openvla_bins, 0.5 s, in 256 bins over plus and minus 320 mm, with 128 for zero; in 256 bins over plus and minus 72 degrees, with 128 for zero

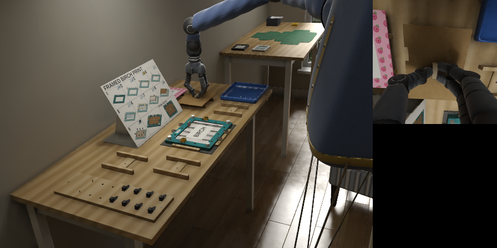R 55 -162 2018, 7 90 42, 89 13 -43, 8, tips 0 -16 176, 15 15 178, -15 14 178. Base. Camera 773, -6 -90 -43

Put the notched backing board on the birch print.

141 125 97 128 128 128 0 128 128 128 128 128 128 128 128 128 128 128 128
